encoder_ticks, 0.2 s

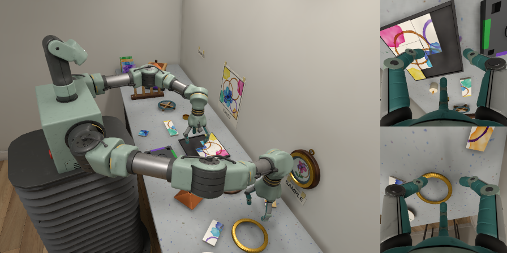R joints 103 53 -121 62 -99 91 -143, 554 -503 96, 0 1 -100, 50 -87 0, 72, tips 0 -44 147, 38 22 147, -38 22 147. L joints 91 4 -96 70 -119 101 -139, 552 -32 95, 1 0 -100, -99 -11 -1, 85, tips 0 51 147, 43 -25 146, -44 -25 147. Torso joints 329. Base. Camera -11 -846 876, 44 68 -59, 86 -50 6
3224,2654,669,2750,916,3078,425,72,0,-44,147,38,22,147,-38,22,147,3087,2091,952,2847,697,3202,470,85,0,51,147,43,-25,146,-44,-25,147,329,0,0,2048

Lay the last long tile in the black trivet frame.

3222,2651,670,2746,917,3078,424,72,0,-44,147,38,22,147,-39,22,147,3086,2090,951,2843,698,3202,467,85,0,51,147,43,-26,146,-43,-25,147,329,-18,-40,2122
